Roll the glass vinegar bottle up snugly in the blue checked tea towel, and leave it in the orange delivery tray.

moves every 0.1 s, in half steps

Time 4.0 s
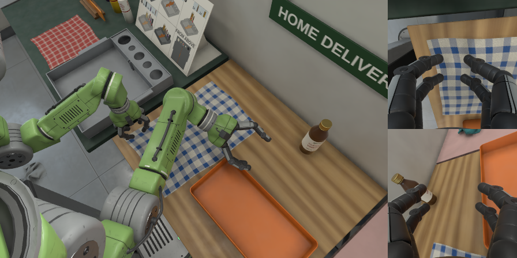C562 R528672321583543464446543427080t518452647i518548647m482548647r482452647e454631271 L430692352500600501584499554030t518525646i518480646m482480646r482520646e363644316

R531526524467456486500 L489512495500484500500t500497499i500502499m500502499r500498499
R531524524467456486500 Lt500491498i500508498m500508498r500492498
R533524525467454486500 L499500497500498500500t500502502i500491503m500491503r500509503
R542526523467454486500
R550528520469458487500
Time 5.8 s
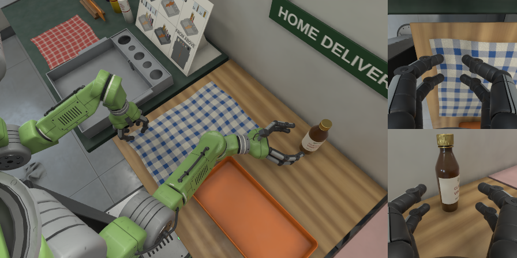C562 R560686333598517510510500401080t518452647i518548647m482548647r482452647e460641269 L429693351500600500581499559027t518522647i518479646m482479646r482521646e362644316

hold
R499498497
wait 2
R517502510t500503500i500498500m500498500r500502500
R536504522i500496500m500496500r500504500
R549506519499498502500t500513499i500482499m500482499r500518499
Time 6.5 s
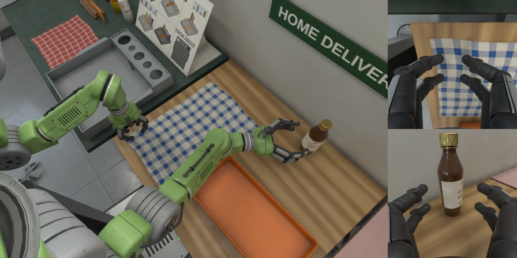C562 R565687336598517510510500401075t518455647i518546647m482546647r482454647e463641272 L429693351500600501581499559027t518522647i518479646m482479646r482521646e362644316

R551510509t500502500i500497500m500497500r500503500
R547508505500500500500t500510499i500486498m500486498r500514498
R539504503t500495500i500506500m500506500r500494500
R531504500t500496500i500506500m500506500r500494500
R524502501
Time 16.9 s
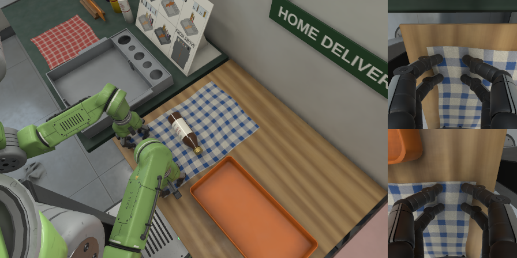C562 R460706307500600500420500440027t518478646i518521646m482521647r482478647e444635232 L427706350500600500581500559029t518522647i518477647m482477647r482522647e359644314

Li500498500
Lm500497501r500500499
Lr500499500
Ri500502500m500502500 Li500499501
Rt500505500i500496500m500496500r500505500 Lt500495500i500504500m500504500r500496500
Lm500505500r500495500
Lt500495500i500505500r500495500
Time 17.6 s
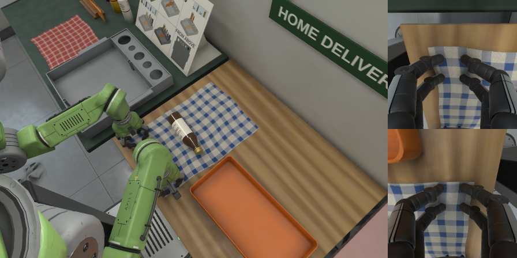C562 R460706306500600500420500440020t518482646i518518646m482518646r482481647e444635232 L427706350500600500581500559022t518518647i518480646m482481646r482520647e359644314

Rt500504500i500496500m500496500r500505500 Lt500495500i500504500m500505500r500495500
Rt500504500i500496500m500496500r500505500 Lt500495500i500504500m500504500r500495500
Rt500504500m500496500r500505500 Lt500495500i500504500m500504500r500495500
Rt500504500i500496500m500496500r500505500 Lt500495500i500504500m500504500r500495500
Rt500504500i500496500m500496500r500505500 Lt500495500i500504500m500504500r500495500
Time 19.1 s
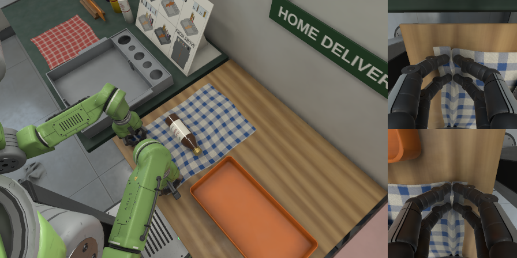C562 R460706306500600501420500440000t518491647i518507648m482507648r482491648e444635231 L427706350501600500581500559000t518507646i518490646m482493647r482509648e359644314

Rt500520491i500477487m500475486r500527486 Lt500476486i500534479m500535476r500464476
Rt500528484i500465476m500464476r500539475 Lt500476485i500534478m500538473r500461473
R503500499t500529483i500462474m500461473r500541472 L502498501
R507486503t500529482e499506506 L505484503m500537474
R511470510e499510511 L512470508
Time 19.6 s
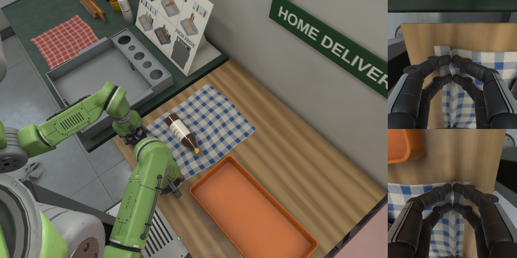C562 R461704307500600500420500440000t518493647i518508647m482507647r482493647e444636232 L428704350500600500581500559000t518506645i518491645m482494647r482508647e360644314

R512462512e500510513 L514464509
R512464512e501510516 L514464509
R511468510e501510516 L512468508
R507476508 L509476504
R503490504 L505490503
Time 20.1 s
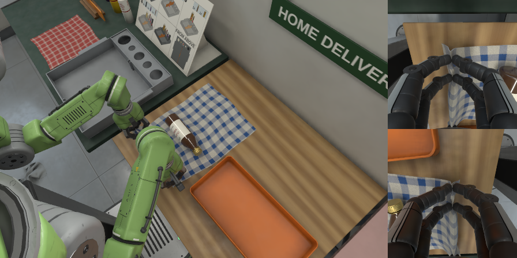C562 R463696310500600500420500440000t518493647i518508647m482507647r482493647e444638235 L431696352500600500581500559000t518506645i518491645m482494647r482508647e364644316

R502498501 L502498501
hold
hold
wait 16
R518480513 L518482513
R537462529 L539462530
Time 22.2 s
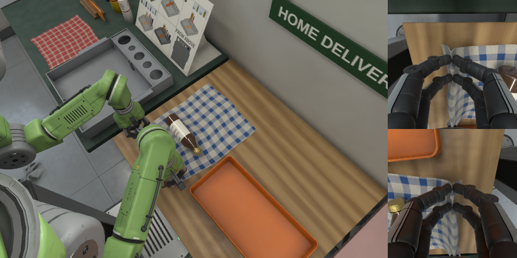C562 R465694311500600500420500440000t518493647i518508647m482507647r482493647e445637237 L432694353500600500581500559000t518506645i518491645m482494647r482508647e366644317

R553452541 L555452542
R561452547 L563452548
R570462554 L570462554
R572478557 L573478555
R570496554 L571496554e576494545
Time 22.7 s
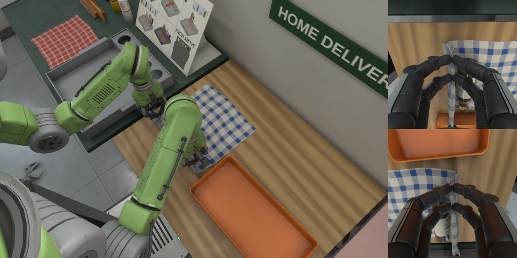C562 R482684324499600500420499440000t518493647i518508647m482507647r482493648e451634255 L450684367499600499581501559000t518506645i518491645m482494647r482508647e387644329

R565512549 L566512552e565498540
R557526543 L557524543
R545534535 L546532533
R529538523 L531538524
R516544512 L516544512
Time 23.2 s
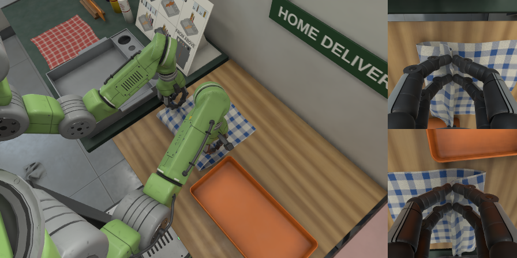C562 R497691335499600499420499440000t518493647i518508647m482507647r482493648e459636269 L465691378499600499581501559000t518506645i518491645m482494647r482508647e402645338

R508542506 L508542506
R505532503t500528483i500463475m500462474 L505534503t500477486i500533479m500536475r500463475
R502518501t500520488i500472483m500471482r500530481 L502518501t500484491i500524486m500527483r500472483
R500506500t500503496i500492494m500492494r500509493 Lt500499498i500507497m500507495r500492495
Rt500491499i500507499m500508499r500493498 L501500498t500510501i500493501m500491499r500507499
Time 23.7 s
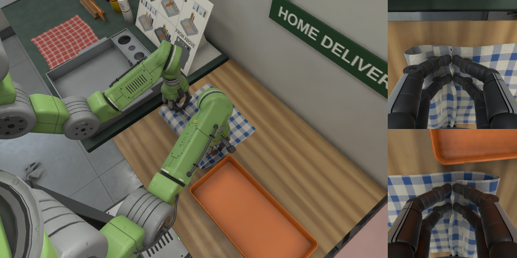C562 R499698336500600500420499440000t518492647i518508647m482507647r482492647e460638270 L466698379499600500581501559000t518506645i518491645m482493647r482508647e402647338

Rt500490500i500510500m500510500r500490499 Lt500512502i500491502m500489500r500510500
Rt500489501i500511501m500512501r500489500 Lt500511502i500489502m500488501r500511501
Rt500496501i500506501m500506501r500494501 Lt500504500i500495501m500490501r500506501
Lm500493501
Rm500499500 Lt500499500r500499500
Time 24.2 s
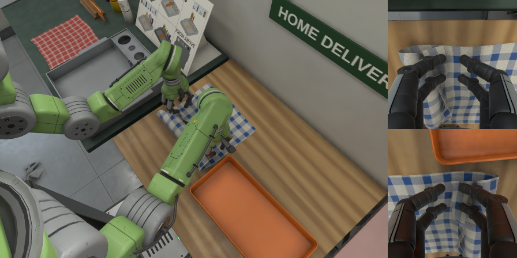C562 R499698336500600500420500440020t518482647i518518646m482518647r482482646e460638270 L467698379500600500581500559019t518518646i518482647m482481646r482518647e403647338

Rt500501500i500499500r500501500
L497498496
Lm500499501
Lm500500501
Lm500501500
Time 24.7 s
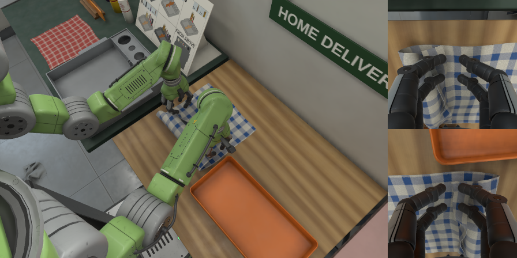C562 R499698336500600500420500440018t518483647i518517646m482517646r482483646e460638270 L466698379500600500581500559019t518517647i518482647m482480647r482517646e402647338

L498500499m500501500
Lm500502500
hold
R498490499 L500492500t500505500i500496500m500496500r500505500
R502468501 L502472501t500510500i500490500m500488500r500511500
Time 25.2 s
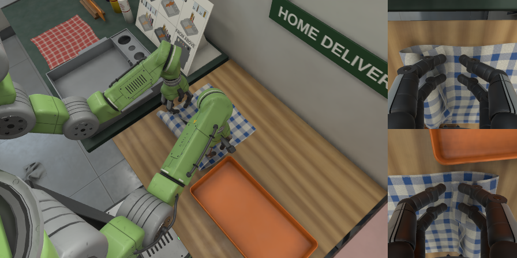C562 R499697336500600500420500440018t518483647i518517646m482517646r482483646e460638270 L466698379500600500581500559020t518518647i518482647m482482647r482518646e402647338

R495450506 L500454504t500515500i500485500m500484500r500515500
R475446515496500503500 L489446508t500517500i500482500m500483500r500518500
R450456525495500506500 L476450513t500517500i500482500m500483500r500519500
R429474532493498510500 L460468518t500518500i500481500m500483500r500519500
R419490534492498512500 L453484519t500518500i500481500m500482500r500519500
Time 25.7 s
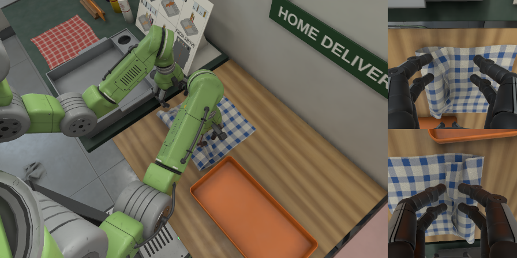C562 R489686342496600497420495440018t518483647i518517646m482517646r482483646e459633274 L462686382500600500581500559069t518543647i518458647m482458647r482542647e401643339

R420494532493500510500 L454490518t500518500i500481500m500481500r500519500
R425494531494500508500 L460492514t500517499i500481499m500481499r500519499
R434496526494500508500 L468494511t500517499i500482499m500481499r500518499
R441500520496500509500 L476494508t500511500i500486499m500486499r500514499
R451508514497500507500 Lr500508500
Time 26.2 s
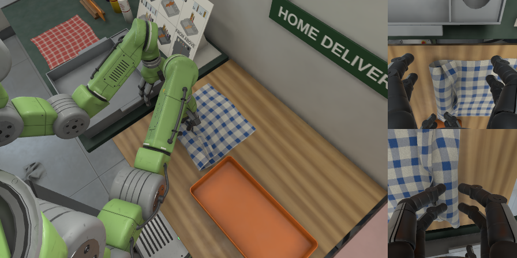C562 R470685350488599490421485440018t518483647i518517646m482517646r482483646e457632282 L452684387500600500581500559125t518570646i518429646m482429647r482571646e397642337

R462516504 Lt500505500i500497500
R477522498 Lt500503500
R486522493501500503500
R495512493
hold
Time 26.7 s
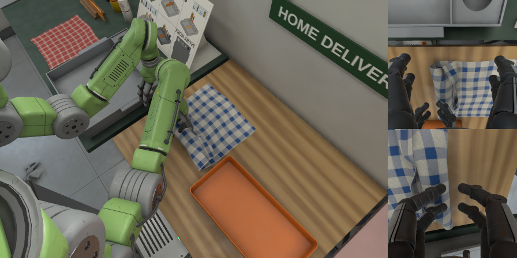C562 R464690350486598489421482441018t518483647i518517646m482517646r482483646e455634282 L452684387500600500581500559126t518575647i518426646m482426646r482574646e397642337

hold
hold
R497510496 L506500505
R495520496 L514498511
R501514498 L522498515
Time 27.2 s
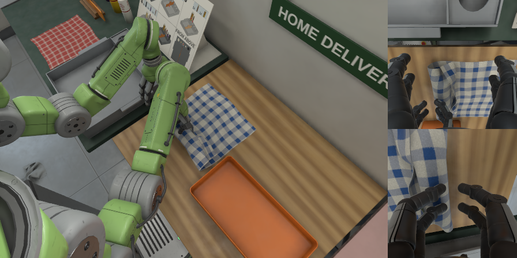C562 R463693350486598489421482441017t518483647i518517646m482517646r482483646e455635281 L453684388500600500581500559126t518575647i518426646m482426646r482574647e399642338

R509504504 L525498517
R525502517 L526500519
R542504529 L526500519
R552510539r500498501 L527498518
R556516540t500495502r500497502 L525498517500498500500
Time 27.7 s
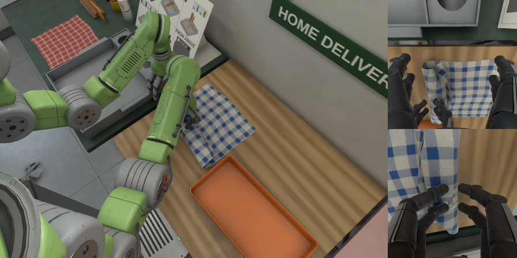C562 R472693357486598490421483441013t518487645i518517646m482517646r482486645e459633289 L461684393499600500581501559126t518575647i518426646m482426646r482574647e406641344

R553514537503500495500t500494502 L522498515
R551506533508500488500t500495502r500496502 L518498513
R550508531511502487500t500499501r500499501 L515498510501500498500
R548516530511502487500t500501500r500500499 L515498510
R542520527508500488500t500502499m500500501r500501499 L515498510
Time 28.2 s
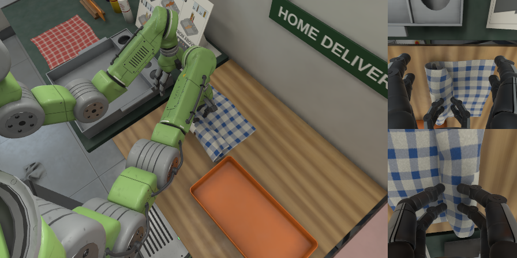C562 R486694367493600495420492440016t518482648i518514645m482515645r482483647e465630297 L466684397500600499580501560126t518575647i518426646m482426646r482574647e410640348

R536520522507500490500t500502499i500502502 L514498509
R524516514506500492500i500503502 L512498508
R514512507505500494500i500504503m500503502 L509498504
R507508499i500505502m500504502
R501502494i500506502m500504502
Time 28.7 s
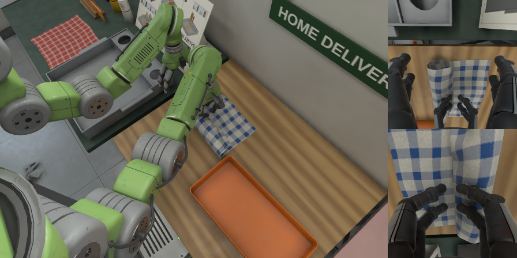C562 R493697372499600499420499440014t518483647i518514646m482514646r482484646e467630300 L469684400500600499580501560126t518575647i518426646m482426646r482574647e413640350

R498492495501500498500i500506502 L499498497
R495480493m500504501
R482468482496500503500i500504501m500502500e494488490 Le502502501
R466464470493500510500i500499499m500499499
R456474463489498514500i500498499 L499496497
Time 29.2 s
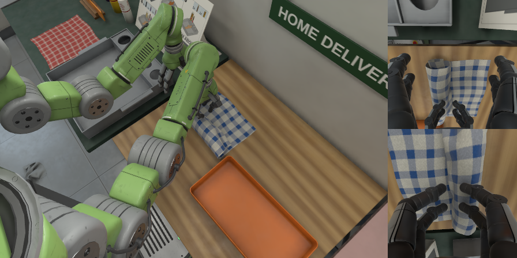C562 R489691369496600497420496440020t518484647i518519648m482518647r482484646e465628297 L469684400500600499580500560126t518575647i518426646m482426646r482574647e413640350

R452488461488498516500i500497499
R457498466489500514500
R465506472493500510500
R479504483496500505500
R493500492
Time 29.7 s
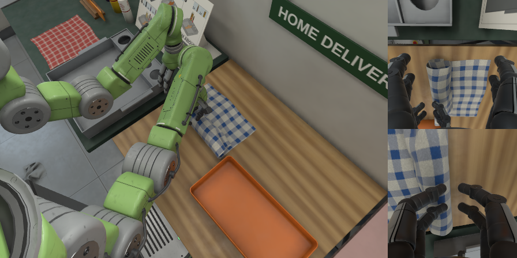C562 R479690361487599490421483441017t518484647i518517647m482517647r482484646e463629294 L469684400500600499580500560126t518575647i518426646m482426646r482574647e413640350

hold
R499500497
R499500497
R497510496
R497520496
R501514498
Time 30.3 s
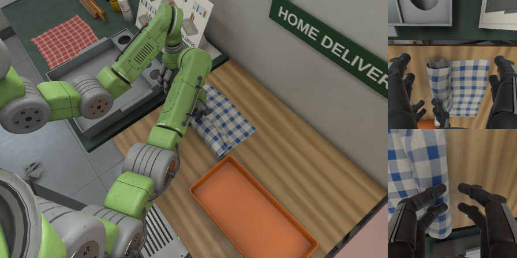C562 R478693361486598489421483441017t518484646i518517647m482517647r482484646e463630294 L469684400500600499580500560126t518575647i518426646m482426646r482574647e413640350

R509502504
R525500517r500499501
R543502530
R552506539
R558512541t500497501
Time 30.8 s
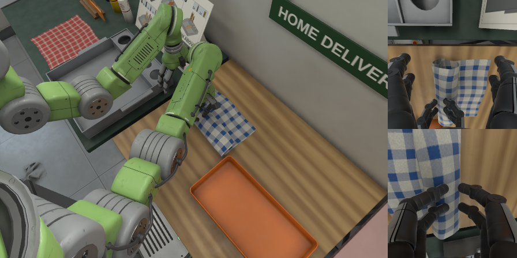C562 R487693368486598489421483441013t518488645i518517647m482517647r482487645e468625302 L469684400500600500580500560126t518575647i518426646m482426646r482574647e413640350

R557514539504500495500t500494503r500495502
R552512534509500491500t500492503r500493503
R547510532510500489500r500493503
R545512531511500487500t500500499r500498501
R541520526509500486500t500502499r500501499
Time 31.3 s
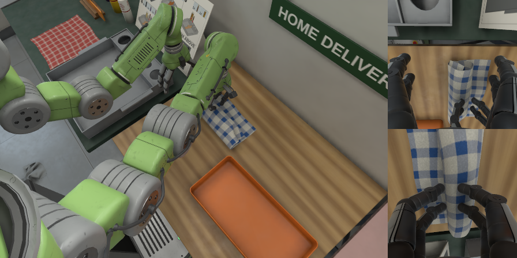C562 R501693379493600496420492440017t518481647i518515646m482515646r482481648e475618312 L469684400500600500580500560126t518575647i518426646m482426646r482574647e413640350

R534524521507500490500m500501501
R524522514506500492500t500501500i500504502
R514516507505500494500i500506502m500505502
R507504503
R499500497i500504501m500503501
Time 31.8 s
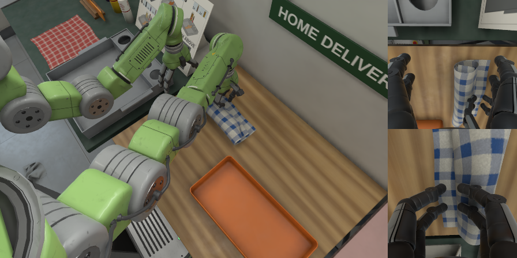C562 R508697384499600499420499440017t518483646i518516646m482516647r482483646e478615315 L469684400500600499580500560126t518575647i518426646m482426646r482574647e413640350

R495488496i500503501m500502501
R495474496501500498500t500497500i500506501m500505501r500497500
R486466487t500496500m500505500r500496500
R472468475502500496500t500496500i500503499m500503499r500496500
R462480468504500495500i500500499
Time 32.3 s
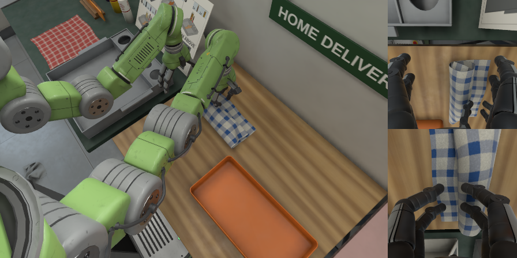C562 R505691381501600501420501440026t518480646i518522647m482521647r482480646e474620310 L469684400500600499580501560126t518575647i518426646m482426646r482574647e413640350

R456490463504500495500
R456496463503500495500
R462500468502500496500
R468506474501500498500
R473508478
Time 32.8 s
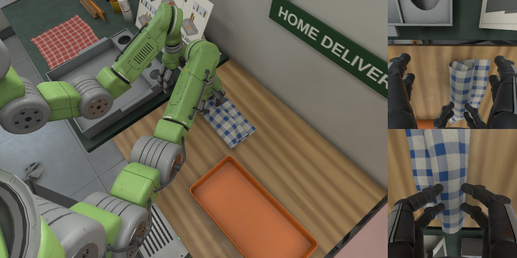C562 R494690373505600504420507440026t518479646i518521646m482521646r482479646e465630298 L469684400500600499580500560126t518575647i518426646m482426646r482574647e413640350

R485506486500500500500
hold
hold
R491500491
R485504486
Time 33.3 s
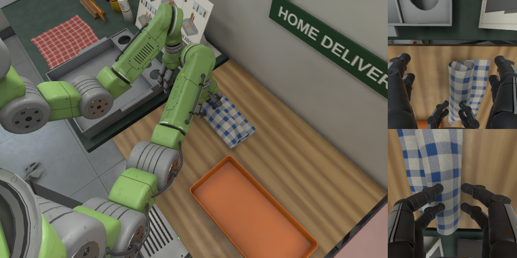C562 R492691371505600504420507440026t518479646i518521646m482521646r482479646e464632295 L469684400500600499580500560126t518575647i518426646m482426646r482574647e413640350

R488512488
R495516496
R501512498
R507502503
R517500510
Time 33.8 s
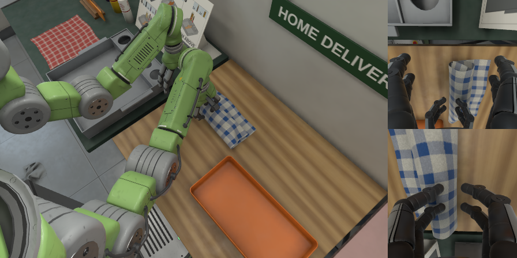C562 R491694371505600504420507440026t518480646i518521646m482521646r482480646e463633295 L469684400500600500580500560126t518575647i518426646m482426646r482574647e413640350

R525500517
R531504519
R533508523t500498501r500498501
R534512521
R530514517r500497502
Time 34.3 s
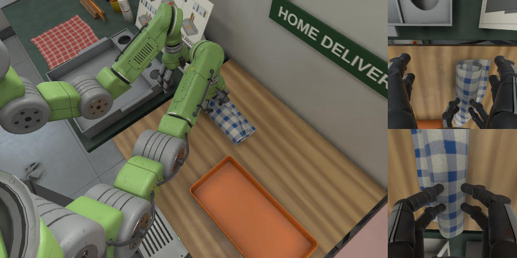C562 R499693377506600505420507440026t518480646i518521646m482521646r482480645e468628302 L469684400500600500580500560126t518575647i518426646m482426646r482574647e413640350

R521516512t500498501
R514512507
R508506502m500499500r500500501
R504504497t500501500
R500492496m500499501r500501500
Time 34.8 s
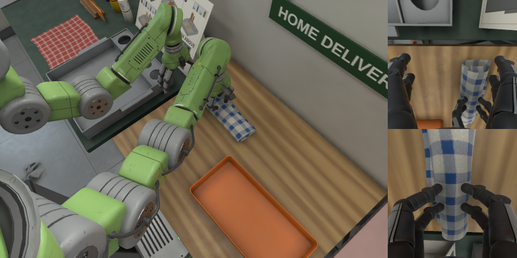C562 R503694380505600504420507440028t518477647i518521646m482522646r482477648e471625306 L469684400500600500580500560126t518575647i518426646m482426646r482574647e413640350

R498480495t500498500i500503501m500502501r500498500
R486472487501500498500t500492499i500509500m500508500r500492499
R476470477t500487499i500514500m500514500r500487499
R466484470502500496500t500484500i500517500m500517500r500483499
R464500469502500496500t500486500i500514500m500515500r500486500
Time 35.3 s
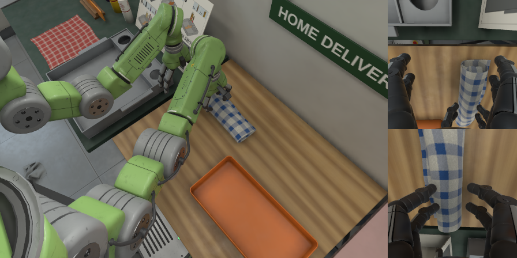C562 R499689376507600505420509440052t518465647i518534647m482533647r482466647e467628300 L469684400500600499580500560126t518575647i518426646m482426646r482574647e413640350

R467510473502500496500r500491500
R475512479
R485508486t500499500i500502500
hold
hold
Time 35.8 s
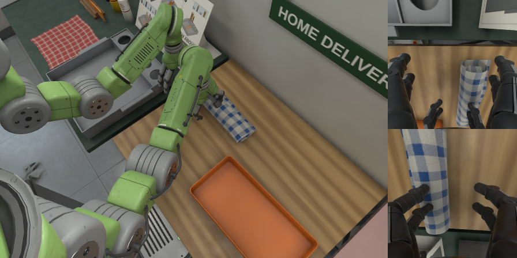C562 R493691372509599506421511440069t518457647i518542647m482543647r482458647e463633295 L469684400500600499580500560126t518575647i518426646m482426646r482574647e413640350

hold
hold
R494512495t500498500i500503500m500503500r500497500
R493522492
R498514495
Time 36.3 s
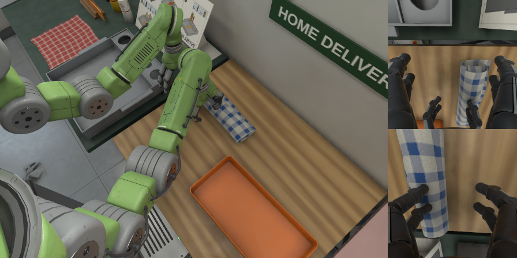C562 R492694372509599506421511440073t518455647i518545647m482545647r482455647e463634294 L469684400500600499580500560126t518575647i518426646m482426646r482574647e413640350

R506504501t500499500
R521504512r500499500
R535506524
R544512532
R548516534
